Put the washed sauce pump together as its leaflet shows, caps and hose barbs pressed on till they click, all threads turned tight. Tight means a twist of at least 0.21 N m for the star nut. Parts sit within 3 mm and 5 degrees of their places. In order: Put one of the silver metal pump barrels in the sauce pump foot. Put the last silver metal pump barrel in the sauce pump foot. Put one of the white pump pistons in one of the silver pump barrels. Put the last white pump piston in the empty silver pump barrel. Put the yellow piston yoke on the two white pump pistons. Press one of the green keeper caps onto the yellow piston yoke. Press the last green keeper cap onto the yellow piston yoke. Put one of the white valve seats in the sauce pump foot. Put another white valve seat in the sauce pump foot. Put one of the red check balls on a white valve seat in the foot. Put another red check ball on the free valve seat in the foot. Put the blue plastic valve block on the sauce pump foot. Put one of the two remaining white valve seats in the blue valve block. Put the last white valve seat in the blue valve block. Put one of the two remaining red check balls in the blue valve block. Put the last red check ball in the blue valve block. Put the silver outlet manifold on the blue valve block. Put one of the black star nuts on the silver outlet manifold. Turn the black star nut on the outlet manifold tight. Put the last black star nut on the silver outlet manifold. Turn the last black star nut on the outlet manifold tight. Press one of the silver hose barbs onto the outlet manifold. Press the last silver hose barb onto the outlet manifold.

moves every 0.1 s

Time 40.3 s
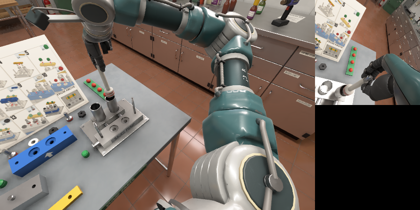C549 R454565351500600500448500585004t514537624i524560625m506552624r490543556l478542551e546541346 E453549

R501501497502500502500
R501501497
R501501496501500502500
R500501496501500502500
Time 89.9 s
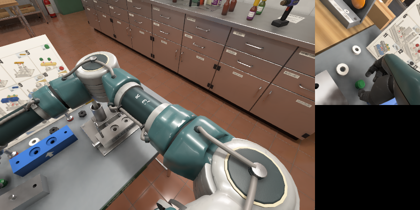C549 R381614282500600500413500549019t515523625i515571626m507543574r490540566l479539560e466555325 E453549

R500514499
R500511499
R501506499
hold
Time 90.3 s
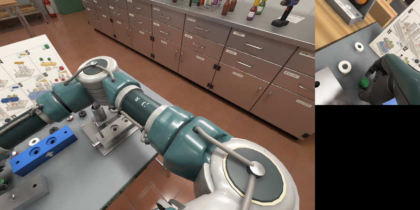C549 R381618282500600500413500549019t515523625i515571626m507543574r490540566l479539560e466558325 E453549

hold
Rt500504500i500496500
Rt500506500i500494500
Rt500506500i500494500
Rt500506500i500494500
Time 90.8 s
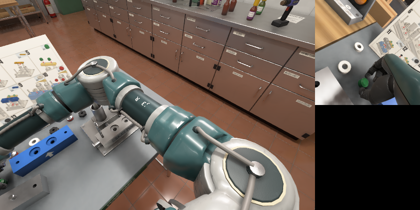C549 R381618282500600500413500549013t515527625i515567626m507543574r490540566l479539560e466558325 E453549

Rt500505500i501494500
Rt500505500i501493500
Rt500504498i501495498l500500499
Rt501508497i501492497m500500497r500500497l500500498
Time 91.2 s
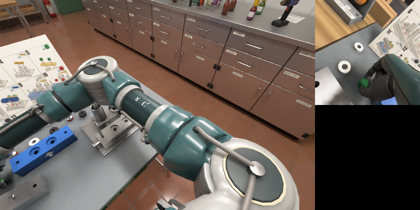C549 R381618282500600500413500549008t515530625i515563626m507543574r490540566l479539560e466558325 E453549

R500499499l501500497
R500491499t501510498i501491498m500500497r500500497
R500480499m500500497r500500497l501501497
R501466499
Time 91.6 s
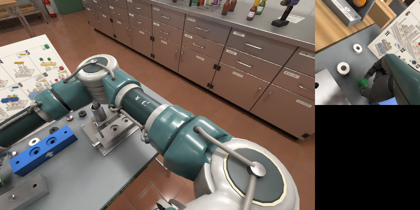C549 R381616282500600500413500549007t515531624i515563626m507543571r490540563l479539557e466556325 E453549

R502456499m500500497r500500497l500500498e503473502
R505449502m500500497r500500497l500500498e506469504
R509447507e510472507
R517451515500501500500m500500497r500501498l500501499e518475513
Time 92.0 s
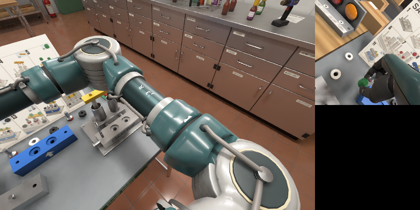C549 R382598283500600500413500549007t515531625i515563626m507544567r490540559l479539554e468545327 E453549

R525458523500503500500e526478518
R532468530500504500500e534483523
R536477534500504500500m500501499r499501499l500501499
R539486537500504499500
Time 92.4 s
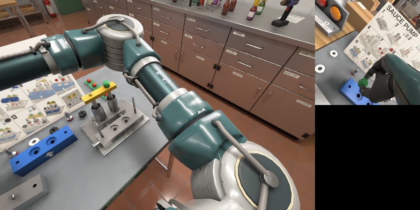C549 R395582295499600500415499553007t515531625i515563626m507544565r490541558l479540553e481538335 E453549

R540491537500505499500
R540493537500505499500
R540493537501505500500e547500518
R540493537501505500500e550500516
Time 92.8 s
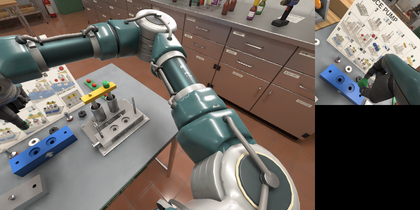C549 R411578310499600500419499559008t515531625i515563626m507545564r490542557l478541552e500538344 E453549

R540493537500505499500e551501513
R540492537500505499500e551503510
R540492538501504499500e552504507
R539493536501504500500e551505504
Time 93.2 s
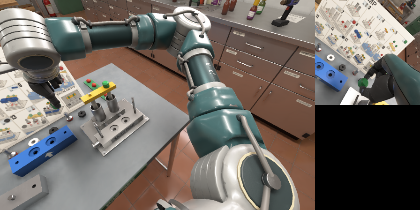C549 R425576324500600500423500564008t515531625i515563626m507545564r490542557l478541552e520539348 E453549

R536495534500504500500
R531496529500504500500
R525498523500504499500
R518500516
